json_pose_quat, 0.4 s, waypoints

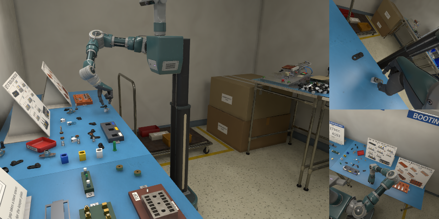R 384 -79 961, -2 11 -99, -94 -33 -1, 17, tips 15 24 124, 15 69 126, 6 43 74, -10 40 66, -22 39 59. Base. Camera 652 1424 1389, -39 -87 -30, -91 40 1
{"arm": {"position": [0.384, -0.079, 0.961], "rotation": [0.038, -0.815, 0.577, 0.041], "gripper": 0.017, "thumb": [0.015, 0.024, 0.124], "index": [0.015, 0.069, 0.126], "middle": [0.006, 0.043, 0.074], "ring": [-0.010, 0.040, 0.066], "little": [-0.022, 0.039, 0.059]}, "base": [0.000, 0.000, 0.000]}

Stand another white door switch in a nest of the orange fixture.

{"arm": {"position": [0.387, -0.077, 0.957], "rotation": [0.004, -0.864, 0.504, -0.001]}}
